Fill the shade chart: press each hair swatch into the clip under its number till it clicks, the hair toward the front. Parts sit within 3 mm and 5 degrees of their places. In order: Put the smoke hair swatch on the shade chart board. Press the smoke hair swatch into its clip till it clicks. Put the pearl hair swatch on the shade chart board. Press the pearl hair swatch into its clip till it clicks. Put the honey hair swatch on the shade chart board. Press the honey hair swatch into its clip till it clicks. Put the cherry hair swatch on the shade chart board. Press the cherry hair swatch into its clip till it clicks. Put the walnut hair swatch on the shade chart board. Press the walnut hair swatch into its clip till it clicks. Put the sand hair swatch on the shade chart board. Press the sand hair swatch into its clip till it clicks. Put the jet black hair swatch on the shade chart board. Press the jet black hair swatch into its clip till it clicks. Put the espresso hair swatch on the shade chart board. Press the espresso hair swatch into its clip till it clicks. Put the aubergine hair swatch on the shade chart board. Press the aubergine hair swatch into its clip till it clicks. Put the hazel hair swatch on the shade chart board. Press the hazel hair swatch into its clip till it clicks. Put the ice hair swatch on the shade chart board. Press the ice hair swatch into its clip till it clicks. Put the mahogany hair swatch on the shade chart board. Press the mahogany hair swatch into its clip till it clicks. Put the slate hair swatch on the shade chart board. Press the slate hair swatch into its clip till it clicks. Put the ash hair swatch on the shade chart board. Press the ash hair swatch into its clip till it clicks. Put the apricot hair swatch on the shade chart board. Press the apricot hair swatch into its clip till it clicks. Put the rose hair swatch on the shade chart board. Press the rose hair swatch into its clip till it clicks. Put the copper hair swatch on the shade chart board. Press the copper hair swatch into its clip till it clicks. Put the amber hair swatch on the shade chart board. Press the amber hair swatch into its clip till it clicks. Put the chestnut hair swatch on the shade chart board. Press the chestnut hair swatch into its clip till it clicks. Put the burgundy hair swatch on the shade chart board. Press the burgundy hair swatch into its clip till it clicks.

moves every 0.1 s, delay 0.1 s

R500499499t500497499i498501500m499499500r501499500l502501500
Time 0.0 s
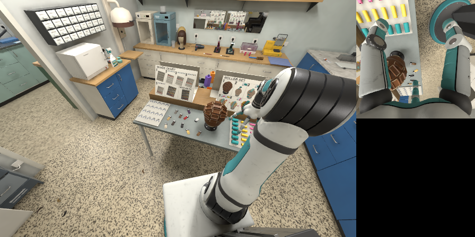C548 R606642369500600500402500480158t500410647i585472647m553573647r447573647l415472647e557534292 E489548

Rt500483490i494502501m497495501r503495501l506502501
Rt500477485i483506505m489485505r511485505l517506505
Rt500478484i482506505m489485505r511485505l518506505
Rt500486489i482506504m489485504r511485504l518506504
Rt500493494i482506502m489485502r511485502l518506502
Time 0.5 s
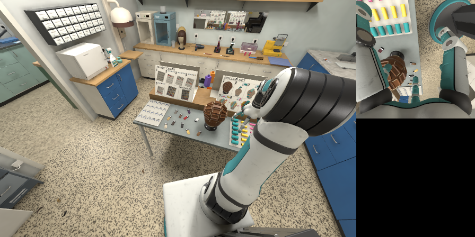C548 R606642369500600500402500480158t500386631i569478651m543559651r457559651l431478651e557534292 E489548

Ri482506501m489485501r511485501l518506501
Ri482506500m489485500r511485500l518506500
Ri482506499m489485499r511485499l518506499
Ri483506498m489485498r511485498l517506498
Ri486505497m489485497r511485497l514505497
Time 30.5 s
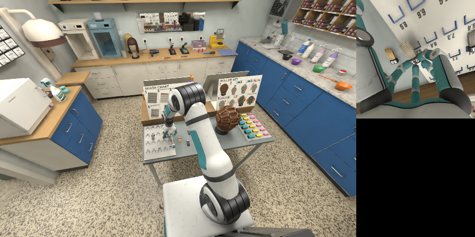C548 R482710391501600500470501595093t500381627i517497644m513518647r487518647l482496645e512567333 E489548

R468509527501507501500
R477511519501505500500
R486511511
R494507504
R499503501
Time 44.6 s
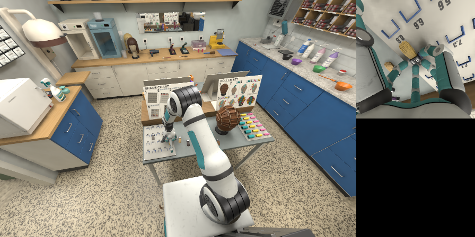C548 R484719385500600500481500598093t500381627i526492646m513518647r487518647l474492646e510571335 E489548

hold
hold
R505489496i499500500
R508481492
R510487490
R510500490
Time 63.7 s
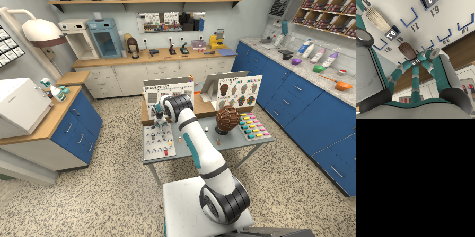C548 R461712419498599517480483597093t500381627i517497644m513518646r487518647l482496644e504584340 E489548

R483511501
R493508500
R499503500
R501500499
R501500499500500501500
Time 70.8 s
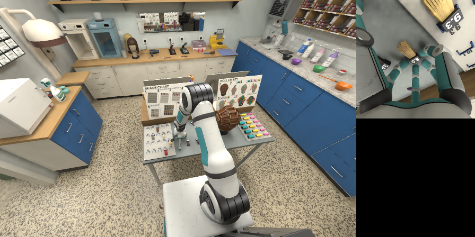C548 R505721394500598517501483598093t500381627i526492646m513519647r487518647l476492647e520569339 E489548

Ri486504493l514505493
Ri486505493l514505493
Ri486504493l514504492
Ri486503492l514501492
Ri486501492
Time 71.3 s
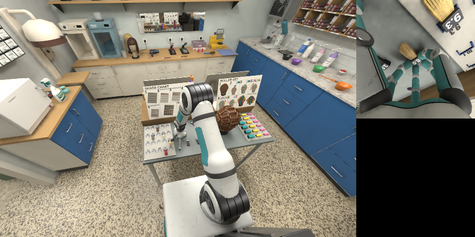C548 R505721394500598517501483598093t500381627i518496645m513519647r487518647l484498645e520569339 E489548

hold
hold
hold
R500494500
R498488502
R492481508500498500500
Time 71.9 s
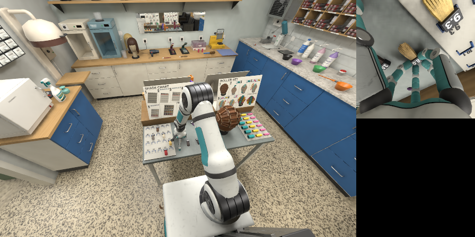C548 R505721394500598517501483598093t500381627i518496644m513519647r487518647l483498645e520569338 E489548

R485478516500497500500
R476481526500496500500
R469487532500494500500
R466493535500494500500
R466497535500494500500
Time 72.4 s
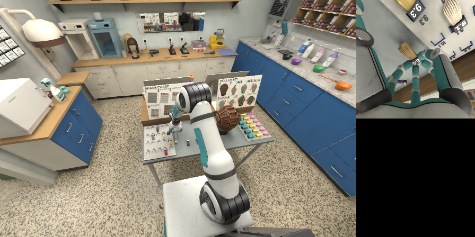C548 R495712405500599517495483598093t500381627i518496644m513519647r487518647l483498645e517569337 E489548

R468502533500494501500
R471506529501495501500
R480509522
R488510513
R495507506500499501500
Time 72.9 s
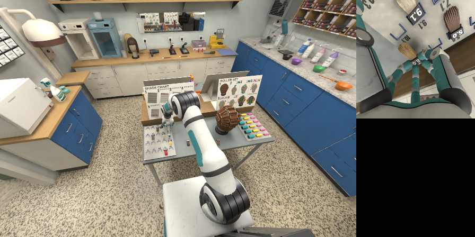C548 R478714421498599517486483598093t500381627i518496644m513519647r487518647l483498645e510582342 E489548

R499503501
R501500500501500500500
hold
hold
hold
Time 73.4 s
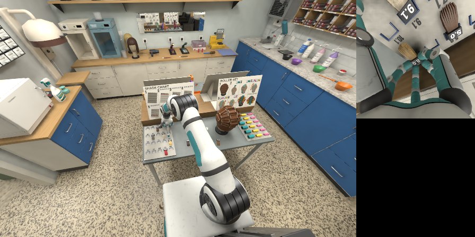C548 R476716423498598517486483597093t500381627i518496644m513519647r487518647l483498645e509586344 E489548

hold
R501502500
R501505501500499500500
R501505501
R501502500
hold
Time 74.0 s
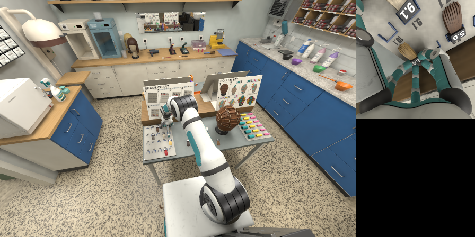C548 R477718424498598517485483597093t500381627i518496644m513519647r487518647l483497645e509588344 E489548

R501500499
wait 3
Ri506498500l494498500
hold
Ri506498500l494498500
Ri506498499l494498499
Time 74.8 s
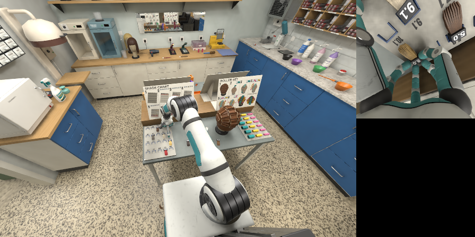C548 R477719424498598517485483597093t500381627i522495644m513519647r487518647l479496644e509588344 E489548

Ri505497501l494497501
Ri502498502l497497502
Ri499499503
Ri499500502l501498502
Ri499500501l501499501
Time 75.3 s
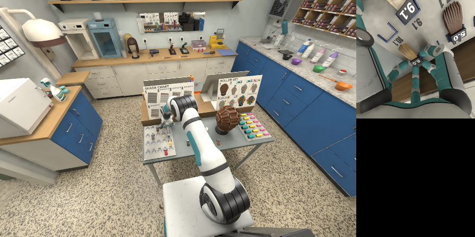C548 R477719424498598517485483597093t500381627i526492646m513519647r487518647l474493646e509588344 E489548

Ri499500501
Ri499499501
Ri498499501
R502498499499500500500i498499500
R505489497494499499500
R507481496489497498500i500499499
R508487494489497498500i501500499
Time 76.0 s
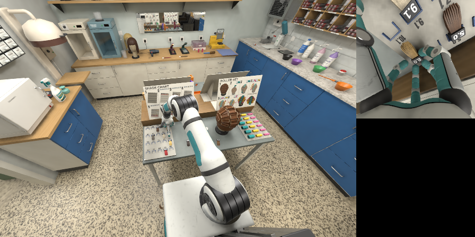C548 R478716423499599511484489598093t500381627i524491647m513519647r487518647l475492647e510587344 E489548

R509500492491498499500
R506508497494499500500i501501500
R501509502
R500509502
R501510499m501504503
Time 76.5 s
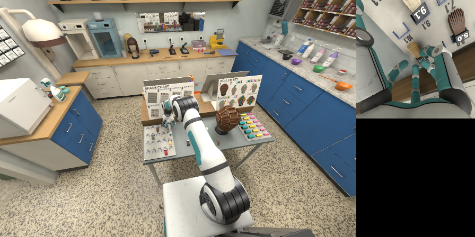C548 R479716422499600500481500598090t500381627i525492646m512515644r487518647l475492647e511591347 E489548

R502509498m502507504
Rm502509505
Rm503512505
Rm503514505
R503506496m503516506
R504499495m502516505
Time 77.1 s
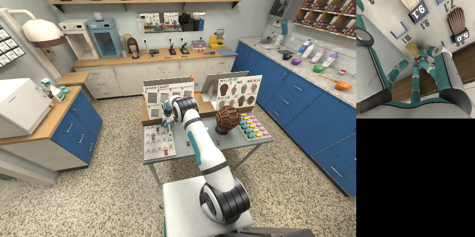C548 R479717423499600501481499598089t500381627i525492646m511513642r487518647l475492647e511593347 E489548

R506491493m501514505
R510482493500500499500
R515474491501499499500m501500502
R526475486501498500500m502493501
R537480481501498501500m501492500
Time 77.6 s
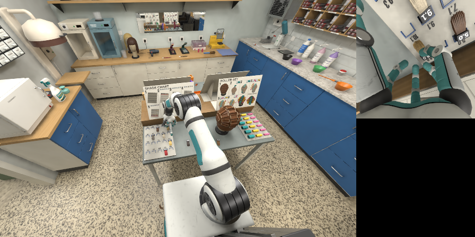C548 R483710419500600501480499598098t500381627i525492646m512527647r487518647l475492647e513584344 E489548

R545487478502498501500m500493499
R547492477503497501500
R547497476502497500500
R547499476502497500500
R547502477503497500500
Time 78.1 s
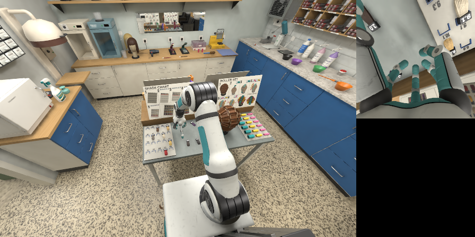C548 R506705408498600505475495597093t500381627i525492646m513519647r487518647l475492646e525567338 E489548

R547504477503497500500
R547506477502497501500
R546509477502498501500
R542512479502498500500
R537515482502498500500
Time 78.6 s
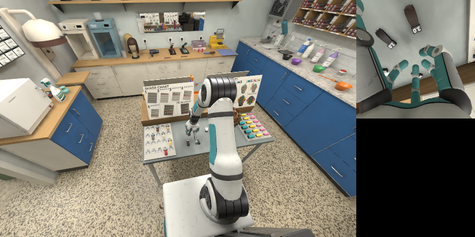C548 R531708397496599510470489595093t500381627i525492646m513518647r487518647l475492647e538560335 E489548

R526515487
R516512492
R507508496
R503504498
hold
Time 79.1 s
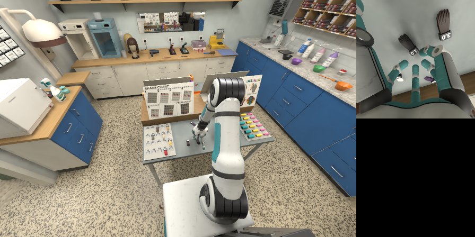C548 R543715391496599511468488594093t500381627i525492646m513518647r487518647l475492647e545562337 E489548

R500500499
hold
hold
hold
hold
R501507498
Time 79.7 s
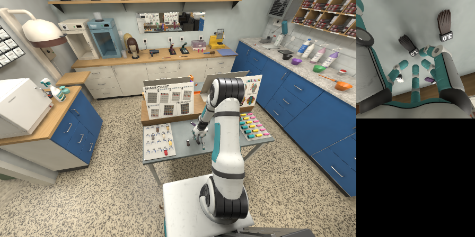C548 R543715391496599511469488594093t500381627i525492646m513518647r487518647l475492647e545562337 E489548

R500514498
R500514498
R500510499
hold
hold
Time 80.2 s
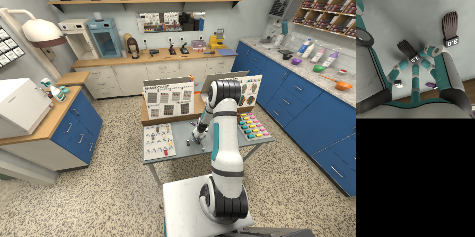C548 R543721391496599511469488594093t500381627i525492646m513518647r487518647l475492647e545566340 E489548

R501499499
hold
Ri493502501l507502501
Ri491503498l508503499
Ri486504493l514504493
Ri486504493l514504493
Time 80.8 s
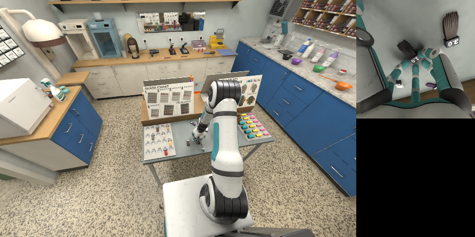C548 R543721391496599511469488594093t500381627i519494646m513518647r487518647l480494647e545567340 E489548

Ri487504492l514504492
Ri486503492l514502492
Ri486501492
hold
hold
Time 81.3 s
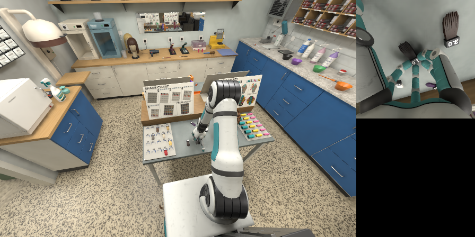C548 R543721391496599511469488594093t500381627i517497644m513518647r487518647l482496644e545567340 E489548

hold
R499494499
R495488500
R484481503
R473478505500501500500
R461480508
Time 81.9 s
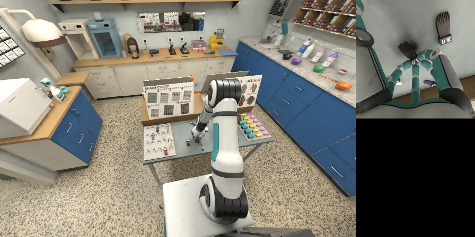C548 R539717391496599512469488594093t500381627i517497644m513518647r487518647l482496644e542564338 E489548

R453484510500501500500
R449487511500501500500
R449490510500501500500
R449493510500501500500
R449495511500502501500
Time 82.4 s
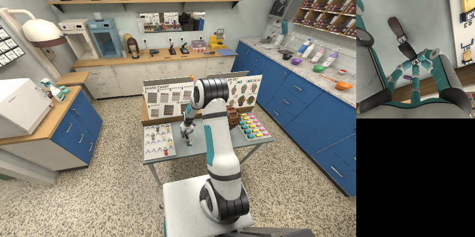C548 R515709396497599511471488595093t500381627i517497644m513518647r487518647l482496644e529561335 E489548

R448496511500502501500
R448497510
R448498511500501501500
R449500511500502501500
R449501511
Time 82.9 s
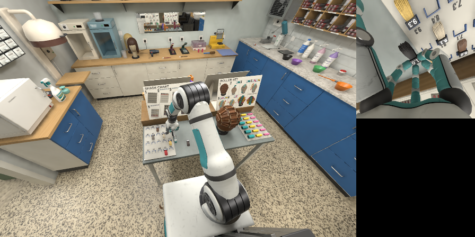C548 R486707402497599511473488596093t500381627i517497644m513518647r487518647l482496644e515567335 E489548

R449501511501501500500
R449502511501501500500
R449503510501502501500
R449505510
R450506511500501501500
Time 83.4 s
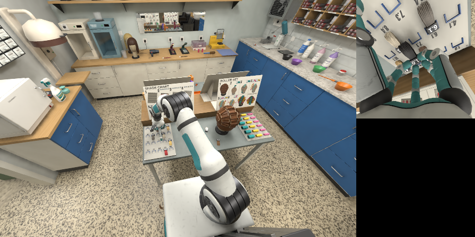C548 R458709408498599512476488596093t500381627i517497644m513518647r487518647l482496644e501579336 E489548

R452508510
R457510509
R468511506
R480510504
R491506502
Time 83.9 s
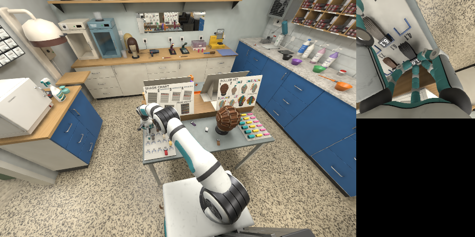C548 R434714413498599511477489597093t500381627i517497644m513518647r487518647l482496644e490600337 E489548

R498502500
R501500499
R501500499
hold
hold
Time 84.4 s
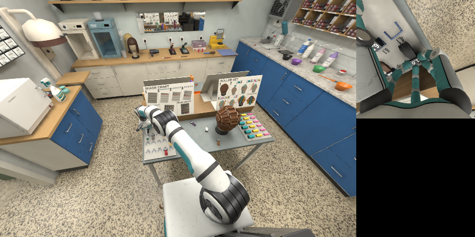C548 R431717414497599512477488597093t500381627i517497644m513518647r487518647l482496644e489605337 E489548

hold
R501501501500501500500
R500504503500502500500
R500505502
R501502500
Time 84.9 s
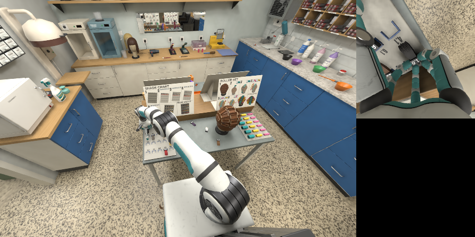C548 R430718415498599511479488597093t500381627i517497644m513518647r487518647l482496644e489607337 E489548

hold
R501500499
R501500499
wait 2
Ri506498500l494498500
hold
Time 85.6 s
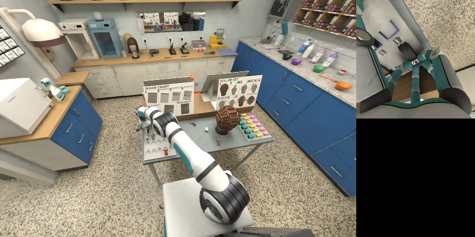C548 R430719415498599512479488597093t500381627i517497644m513518647r487518647l482497644e489608337 E489548

Ri506498500l494498500
Ri506498499l494497499
Ri505497501l494497501
Ri503497503l497497503
Ri500498503l500498503
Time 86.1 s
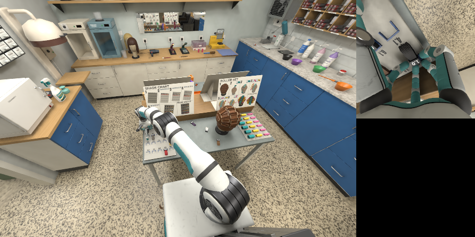C548 R430719415498599512479488597093t500381627i525494643m513518647r487518647l475494643e489608337 E489548

Ri499499502
hold
hold
R505488497496501499500i499500501
R508480494493501499500
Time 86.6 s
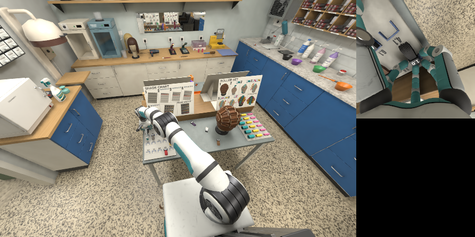C548 R430719415498599511479489597093t500381627i525492646m513518647r487518647l475492646e489608337 E489548

R510486493492501499500
R511500492493501499500l500500501
R506508497496501499500
R501509502
R501510501
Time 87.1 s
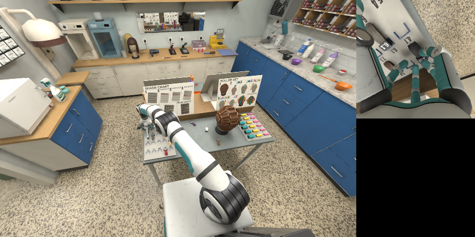C548 R434716413500600500481500598091t500381627i525492647m512516645r487518647l474492647e490608339 E489548

R502511499i501500499m503505503
R503510498m504508505
Rm505511505
Rm505513506
Rm505515506
R504507497m504515506
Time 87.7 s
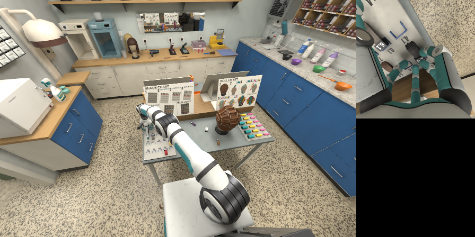C548 R433717414499600501481499598089t500381627i525492646m511513642r487518647l475492647e490612340 E489548

R505500495m503515506
R507493493m502514506
R511484493
R517476493m500505503
R529475490501501500500m501496501
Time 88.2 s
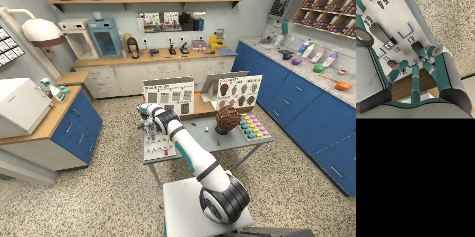C548 R437713411500600500481500598098t500381627i526492646m513527648r487518647l475492647e491605338 E489548

R540480487m501492499
R547486485501502500500
R549491485502502500500m499495499
R549494485502502500500
R549496485502502500500
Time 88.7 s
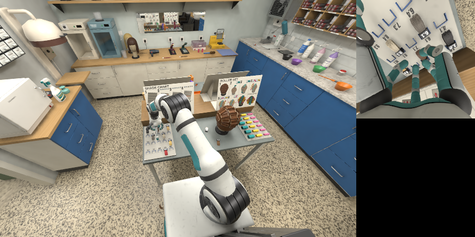C548 R459705405499600503484497599094t500381627i526492646m513519647r487518647l475492647e500580336 E489548

R550498484502502499500
R550500484502502499500
R550501484502502500500
R550502485502502500500
R550503485502502500500
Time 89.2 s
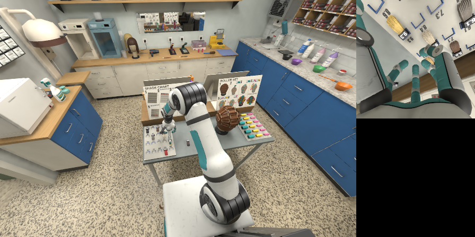C548 R485705397499600508487492599093t500381627i526492646m513518647r487518647l475492647e513566333 E489548

R549505485502502500500
R549507485502502500500
R548509485502502500500
R545511486
R540512487501501500500
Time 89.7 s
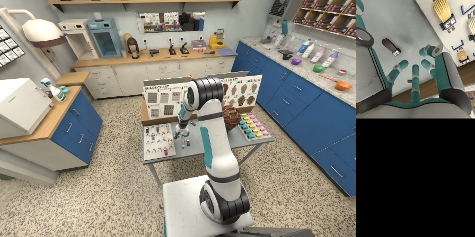C548 R511709390499599511491488599093t500381627i526492646m513518647r487518647l475492647e525559332 E489548

R529512491
R518511494
R509507497
R504504498
hold
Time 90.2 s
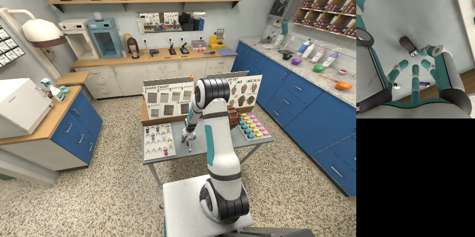C548 R522715386499599512491488599093t500381627i526492646m513518647r487518647l475492647e531561335 E489548

hold
hold
R501507499
R501515499
R501515499
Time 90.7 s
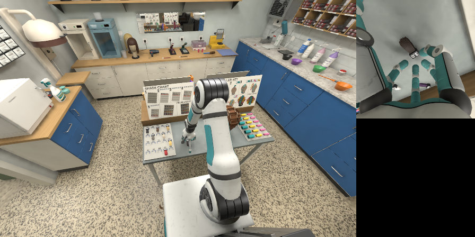C548 R522718386499599512491488599093t500381627i526492646m513518647r487518647l475492647e531562336 E489548

R501510499
hold
hold
hold
hold
Ri493502501l507502501
